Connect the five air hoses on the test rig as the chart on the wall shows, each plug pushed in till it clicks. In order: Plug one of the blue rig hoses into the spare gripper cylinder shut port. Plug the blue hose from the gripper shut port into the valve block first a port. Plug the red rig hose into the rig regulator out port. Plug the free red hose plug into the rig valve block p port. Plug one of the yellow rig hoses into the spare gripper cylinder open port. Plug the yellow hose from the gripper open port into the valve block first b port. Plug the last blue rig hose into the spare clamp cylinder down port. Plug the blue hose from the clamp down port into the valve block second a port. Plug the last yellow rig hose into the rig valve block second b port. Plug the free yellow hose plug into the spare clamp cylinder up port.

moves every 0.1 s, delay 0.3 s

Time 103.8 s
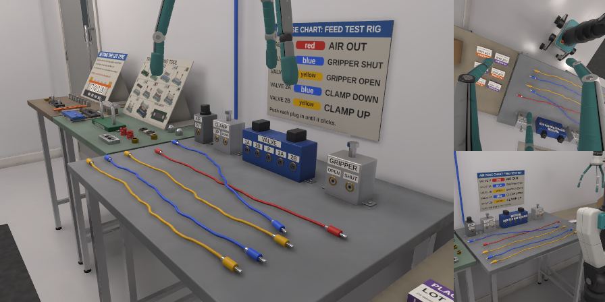C518 R505511363500600500451500587175t500404700i583548700m417548700e457454289

R498499501
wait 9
R499498500t500506500i495497500m505497500
R499497500t500512500i490494500m510494500
Rt500512500i490494500m510494500
Rt500511500i491495500m509495500
R498498501t500511500i490495500m510495500
Rt500511500i491495500m509495500
Rt500511500i491495500m509495500
Rt500511500i491494500m509494500
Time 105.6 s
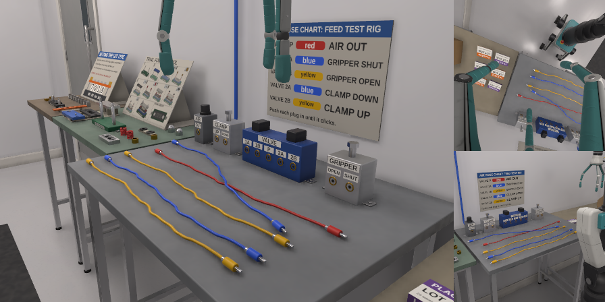C518 R505511363500600500451500587148t500420700i570540700m430540700e457454289

Rt500511500i491494500m509494500
Rt500511500i490494500m510494500
R497498501t500511500i490495500m510495500
Rt500511500i490495500m510495500
Rt500512500i490494500m510494500
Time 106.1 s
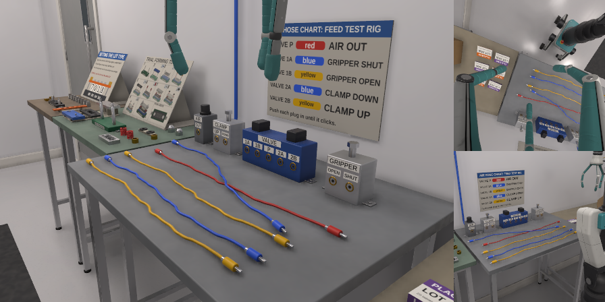C518 R505511363500600500451500587111t500439700i554531700m446531700e457454289

Rt500512493i490494498m510494498
R498498500t500512482i490494488m510494488
Rt500512470i490494477m510494477
Rt500511477i490494472m510494472
Rt500504488i492495481m508495481
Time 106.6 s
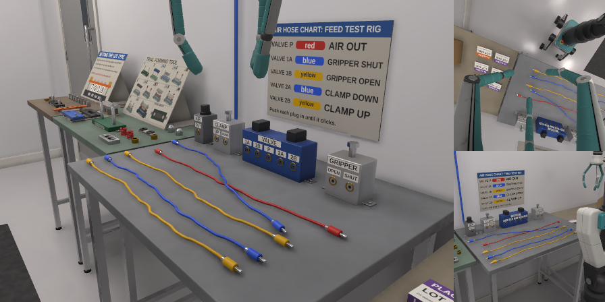C518 R505510363500600500451500587072t500460695i538522698m462522698e456454289

R498499501t500503497i497499491m503499491
Ri502501501m498501501
Rt500502500i499500500m501500500
R499500501t500501500i498499499m502499499
Re502498497
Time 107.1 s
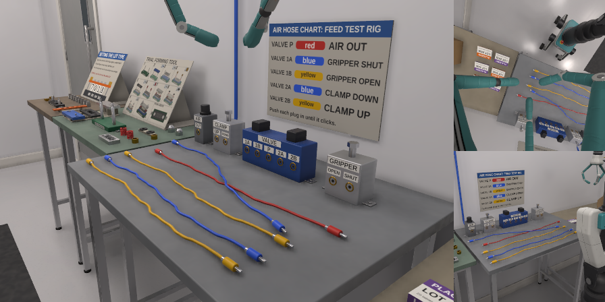C518 R505510363500600500451500587043t500472668i524514668m476514668e456454289

Re502495496
Re502492496
Re502491496
Re502489495
Re502487495
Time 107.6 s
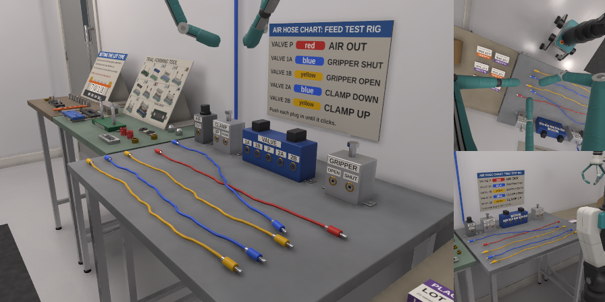C518 R505510363500600500451500587041t500473668i523513667m477513667e456452289

Re503485495
Re503484495
Re504483494
Re504482494
Re504481495
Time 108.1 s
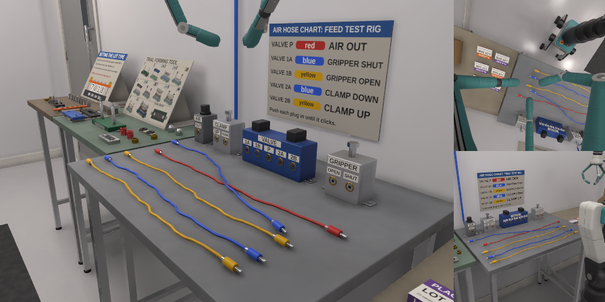C518 R505510363500600500451500587041t500473668i523513667m477513667e457445288

Re504481495
Re504481495
Re504481495
Re505481495
Re505481496
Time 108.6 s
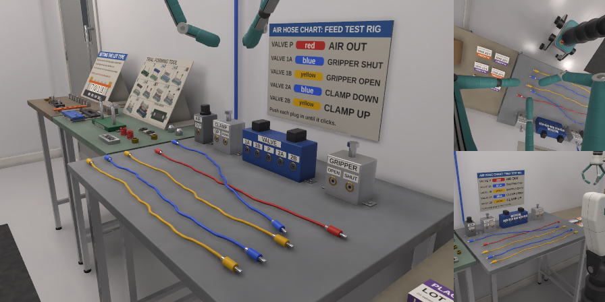C518 R505511363500600500451500587041t500473668i523513667m477513667e458436287

R498499500e506482496
Re506482496
Re506482496
Re506482497
Re507482497
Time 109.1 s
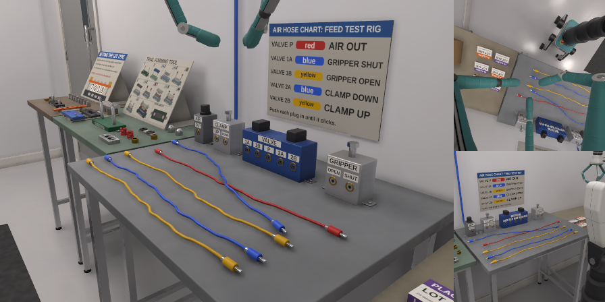C518 R505511363500600500451500587041t500473668i523513667m477513667e460427286

Re507482497
Re508482498
R498498501e507485498
Re506488498
Re504492497
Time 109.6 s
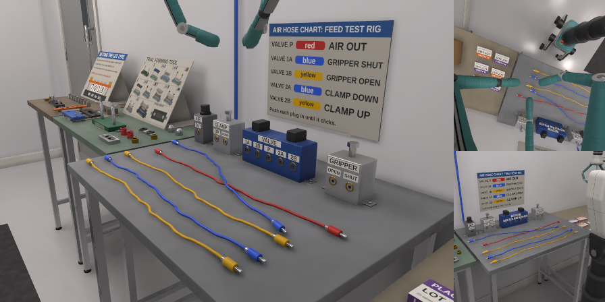C518 R505511363500600500451500587041t500473668i523513667m477513667e463419287

Re504494497
hold
hold
hold
hold
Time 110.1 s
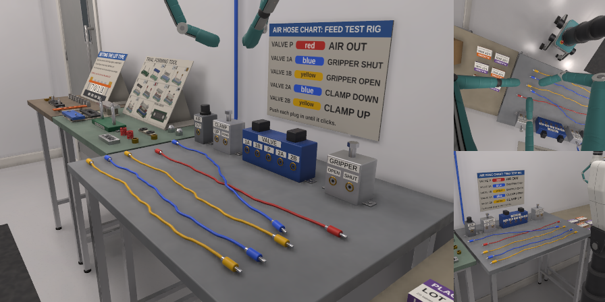C518 R504511363500600500451500587041t500473668i523513667m477513667e464414287

B500503502
B498511511
B496524523
B493537536
B491549546
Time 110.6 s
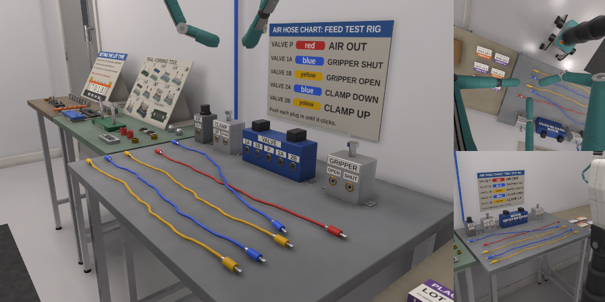C518 R504511364500600500450499587041t500473668i523513667m477513667e465413289

B490556554
B489560558
B488561560
B488559559
B489553554
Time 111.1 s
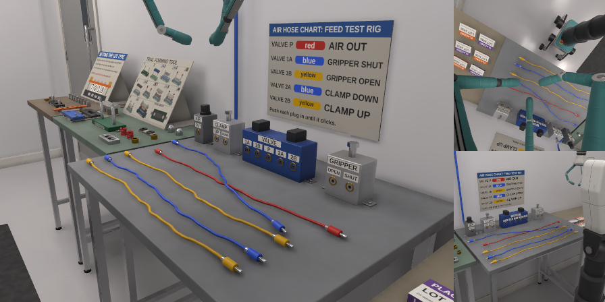C518 R488511403500600500437500578041t500473668i523513667m477513667e460412328

B490545546
B493536537
B496524525
B498511511
hold
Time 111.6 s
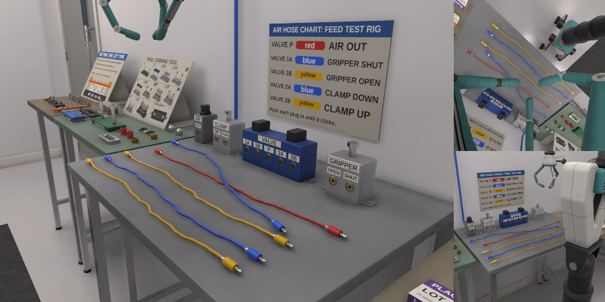C518 R460510446500600500423500564041t500473668i523513667m477513667e450414361

hold
hold
hold
hold
hold
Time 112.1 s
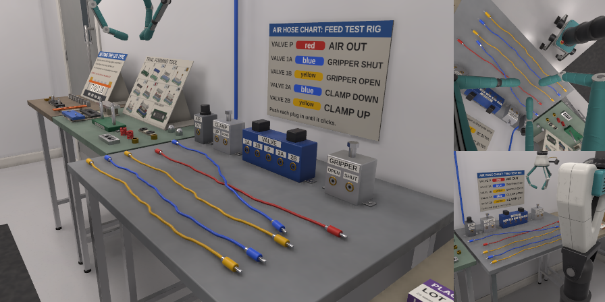C518 R457511450500600500421499561041t500473668i523513667m477513667e449414364

hold
hold
hold
hold
Ri492495505m508495505 B500500500
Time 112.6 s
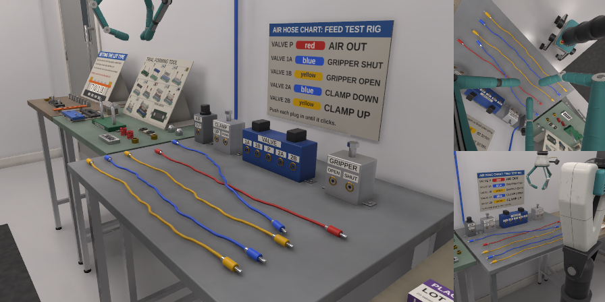C518 R456510451500600500421500561041t500473668i523513667m477513667e448413366

hold
Ri492495505m508495505
Ri492495505m508495505
Ri492495504m508495504
Ri492495504m508495504
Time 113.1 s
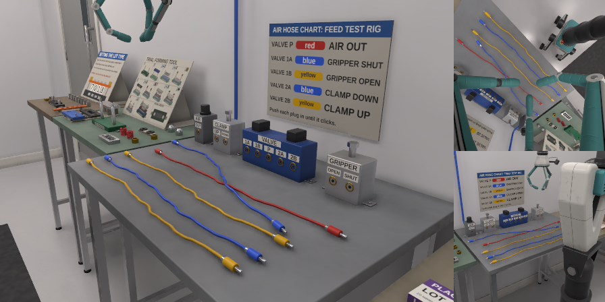C518 R456510451500600500421500561030t500473668i516509672m484509672e448414366

Ri491495504m509495504
Ri492496504m508496504
Ri496498505m504498505
Ri500501505m500501505
Ri502502506m498502506
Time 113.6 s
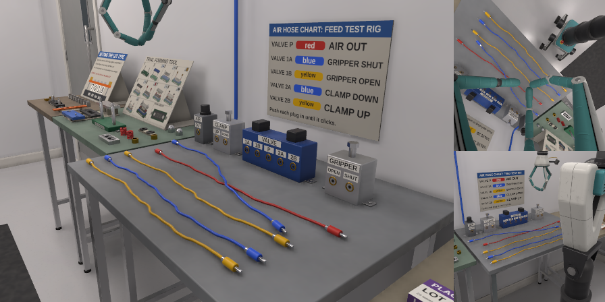C518 R456510451500600500421500561012t500473668i505502680m495502680e448413366

Ri503503506m497503506
Ri504503506m496503506
Ri506504506m494504506
Ri507504505m493504505
R498499501501500500500i507504505m493504505
R499501503503501501500i506504504m494504504
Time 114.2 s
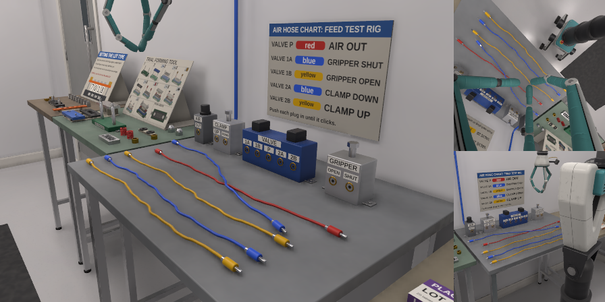C518 R456510451500600500421500561020t500473668i510505692m490505692e448413366

R500502505506502502500e502507490
R502504508509503503500e502509486
R503505511512505504500e502511482
R504506514515506505500e503515479
R507506516518507506500e503519475
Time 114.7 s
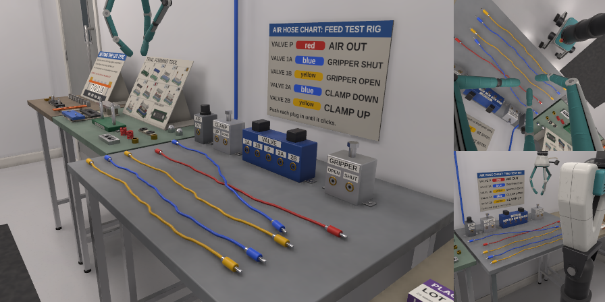C518 R456511452498600504422496562034t500473668i519511699m481511699e449415364

R509505519521509506500e504523472
R512505521523511506500e504526470
R516504524526513506500e504529469
R520503525527514506500e504532468
R525501525529516505500e505538467
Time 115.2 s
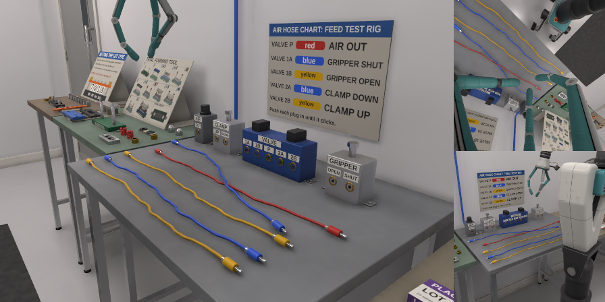C518 R459514461491596528429474566034t500473668i519511699m481511699e450421355

R530500524530519505500e505542468
R536500522530522505500e505546469
R540502518529524505500e505550472
R544506514528526504500e505553474
R548511509527529504500e505556478
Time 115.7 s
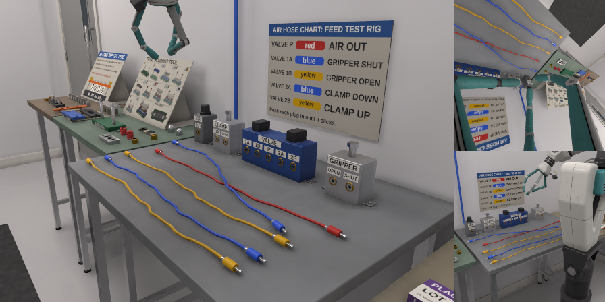C518 R469514474494576564448442563034t500473668i519511699m481511699e452435343

R550516504524531504500
R552522498522534505500
R554528492519537507500e507560493
R556534486516540509500e507562497
R558540479513542512500
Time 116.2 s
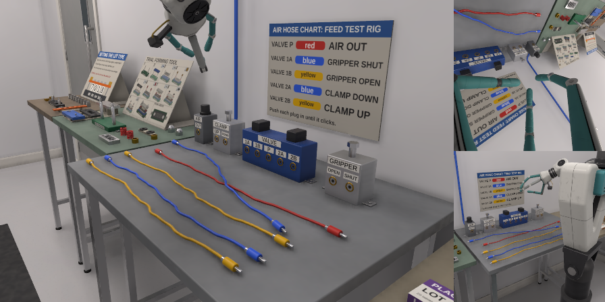C518 R490516480519547586477417551034t500473668i519511699m481511699e454455335

R558546472511545515500
R556551465509547517500e510548516
R551557458507549519500e510544520
R544560452505550520500e511541526
R535563448503551522500e512535529
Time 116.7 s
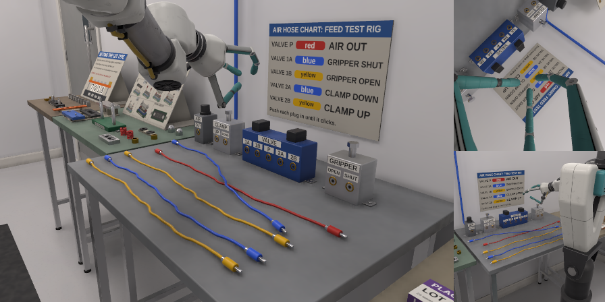C518 R517531472559537572517408534034t500473668i519511699m481511699e457479336

R526560445501552523500e512530531
R517553444501552523500e512525533
R509543446501551522500e512519533
R503532451503549520500e511512530
R498520458504546518500e510507527
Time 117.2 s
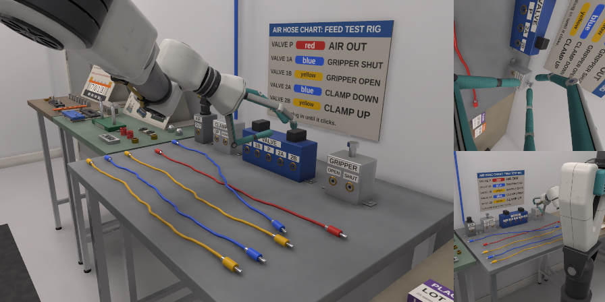C518 R536558449579557523558419501034t500473668i519511699m481511699e462493348

R494512465505543516500e509504524
R490505472505540515500e508502522
R488501478505536514500e507500519
R486498484505532513500e506499517
R485496488504528511500e505498515
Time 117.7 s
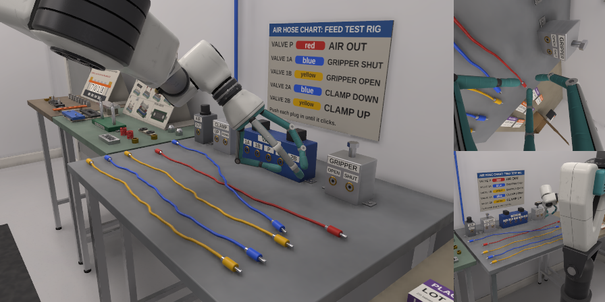C518 R536572427560577478564438455034t500473668i519511699m481511699e465496359

R484495492504525510500e504498512
R485494495503521509500e504497511
R486494497503517508500
R488494498502513506500
R490495500501510505500
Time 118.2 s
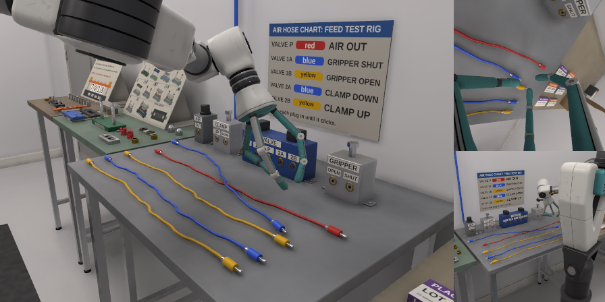C518 R529572420532587463548451427034t500473668i519511699m481511699e467495364

hold
R496497500
hold
hold
R498498500
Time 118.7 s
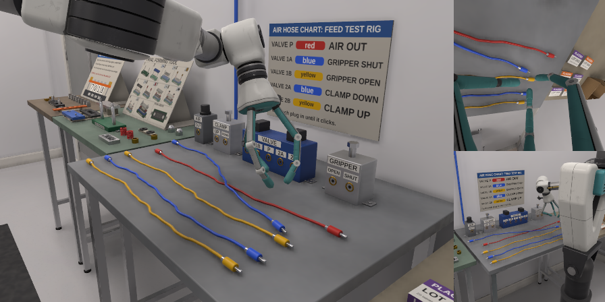C518 R524571420519590461539456419034t500473668i519511699m481511699e468495367

hold
hold
hold
R498505500500501500500
R498512500
R498522500
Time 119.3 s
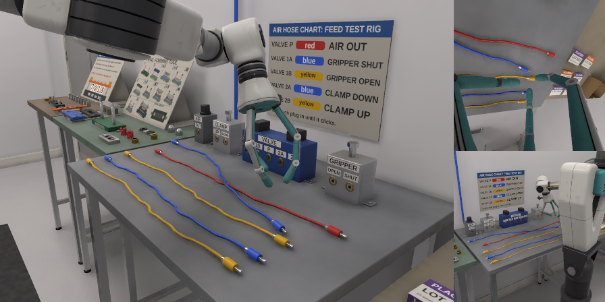C518 R524571419519590461539456419034t500473668i519511699m481511699e468495367

R499529500
R498533501
R498533501
R498530501
R498526500e498509505
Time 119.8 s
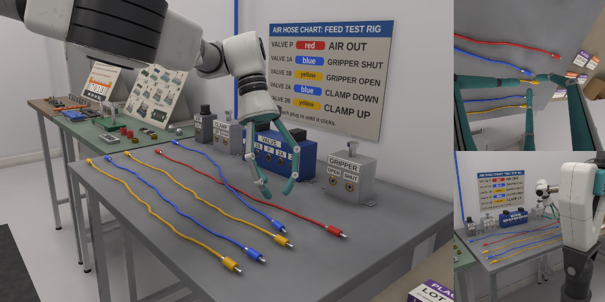C518 R524580420518590460538456419034t500473668i519511699m481511699e468498369

R498521500501500499500e499506504
R498516500
R498510500
hold
hold
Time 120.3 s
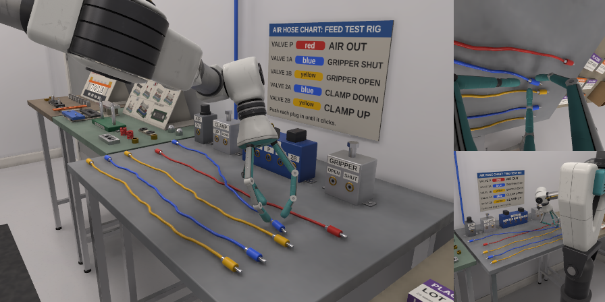C518 R524592420518590461538456418034t500473668i519511699m481511699e467502370

hold
hold
Ri480488493m520488493
hold
Ri481489493m519489493
Ri481491492m519491492
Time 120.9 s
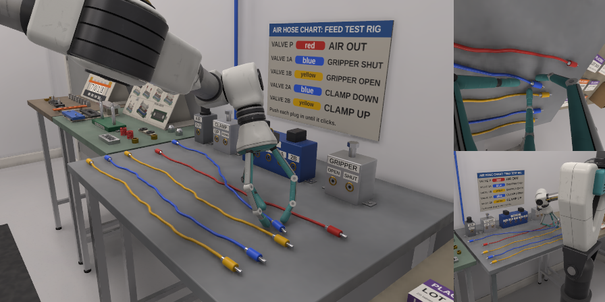C518 R524593420519590461538457418027t500473668i514509698m486509698e467502371

R499499500i480493492m520493492
hold
Ri481497493m519497493
hold
hold
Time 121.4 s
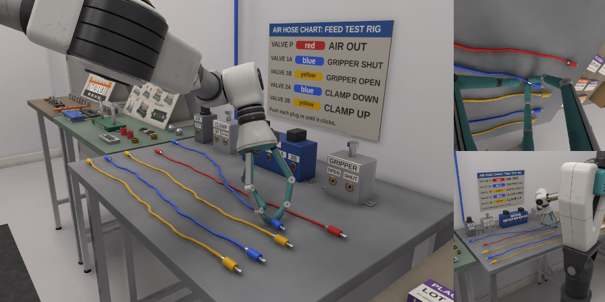C518 R524593420519590461538457418015t500473668i507499695m493499695e467502371

R499491500
R499481500500498500500
R500469500500494500500
R502462500500489501500
R504464501500483501500
R507471502500479501500
R509481503500476501500
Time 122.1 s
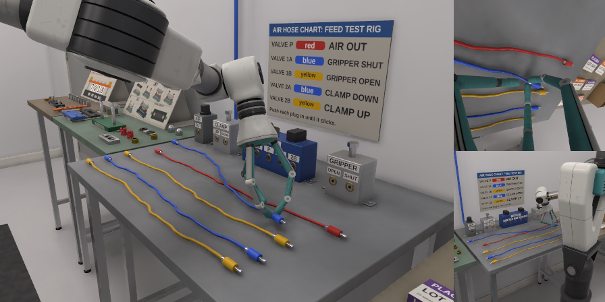C518 R524587420520590462541457420015t500473668i507499695m493499695e467499368

R511487502500476501500
R511492502500475501500
R511495502500475501500
R511497503501475501500
R512497502501475501500
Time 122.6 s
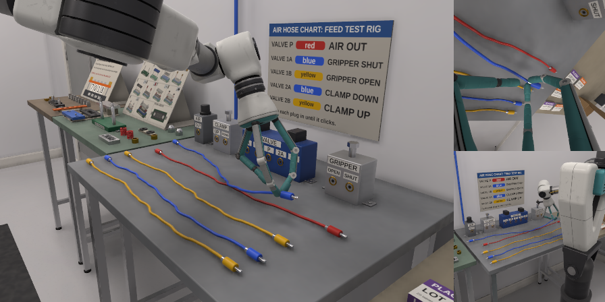C518 R529577422529591469564458436015t500473668i507499695m493499695e467495362

R512497502501475501500
R512496502500475501500
R512496502500475501500
R512497502501475501500
R512497502501475501500
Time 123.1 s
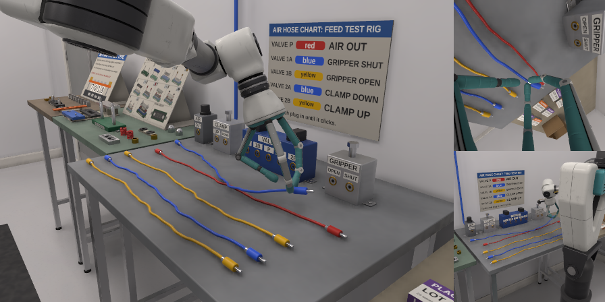C518 R535577424536591482584459463015t500473668i507499695m493499695e465492356

R512497502501475501500
R513497502501475501500
R513497502501475501500
R513496502501475501500
R513496502500475500500e500493497
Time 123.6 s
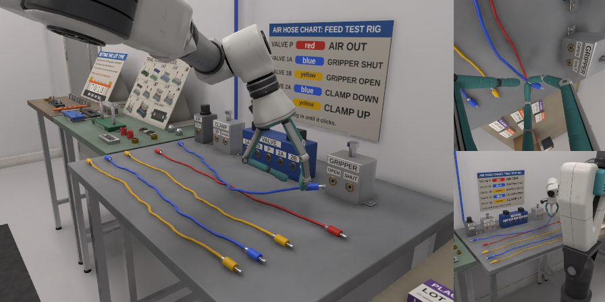C518 R541576426539592496592461495015t500473668i507499695m493499695e464489352

R513496502500476500500
R514498503500475500500
R515500504501475501500
R517503505501475501500
R519510508500478501500
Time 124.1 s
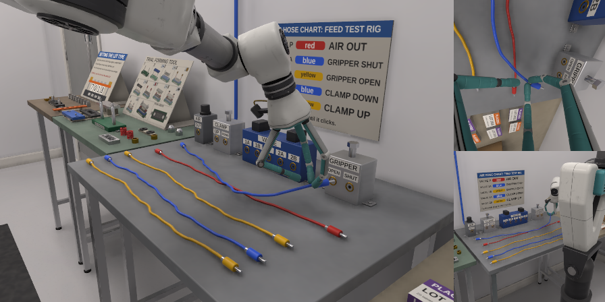C518 R547576428536593510588462528015t500473668i507499695m493499695e464486350

R520516510500481500500
R518520511500487500500
R514519509
R507513506500497500500
hold
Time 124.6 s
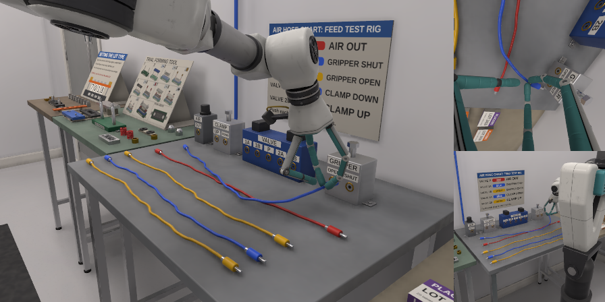C518 R554580432530593522576463554015t500473668i507499695m493499695e466490357

hold
hold
hold
hold
hold
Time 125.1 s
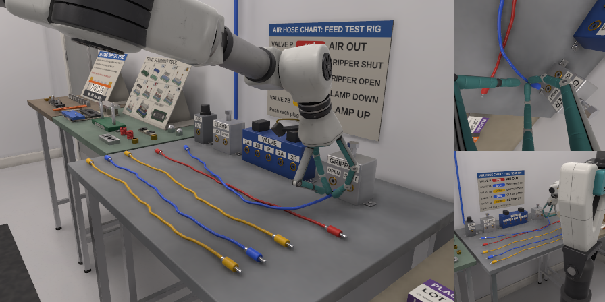C518 R557585434529593523574463557015t500473668i507499695m493499695e467492360

R504497503498498502500
R508497506496496504500
R512496510495495506500
R512497511496495505500
R510496510
R507497507500500500500
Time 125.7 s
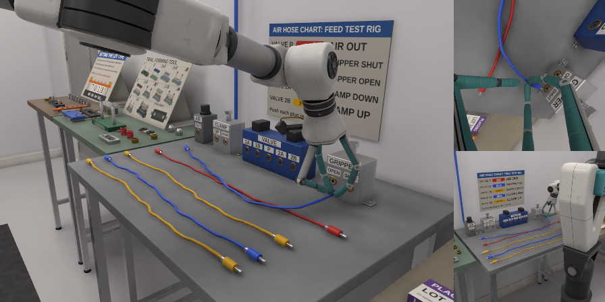C518 R560585435524595521573468561015t500473668i507499695m493499695e468494367

R504497504503503495500
R503497503506505491500
R505497506506505491500
R510497510505504493500
R515496514
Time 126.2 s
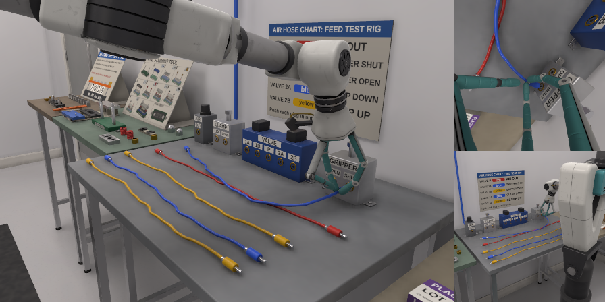C518 R563584438525594521573467560017t500473668i508495695m493495695e469495371

R517495517m518504494
R519494518i482509496m516509496
R518495518i480509496m518509496
Rm518512497
hold
